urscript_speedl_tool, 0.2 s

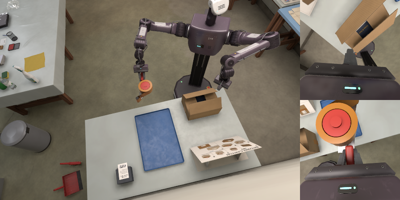R -177 1130 757, 1 86 -50, -100 0 -1, 22. L 414 1164 656, 0 100 0, -79 0 62, 0. Base. Camera 1492, -9 89 45, 99 10 0

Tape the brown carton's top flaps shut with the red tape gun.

speedl(in_tool([0.001, -0.003, 0.003, 0.00, 0.00, 0.00]), a=5) # right
rq_move(255) # right
speedl(in_tool([0.002, -0.002, 0.001, 0.00, 0.00, 0.00]), a=5) # left
rq_move(255) # left
set_base([-0.108, 0.270, -0.17])
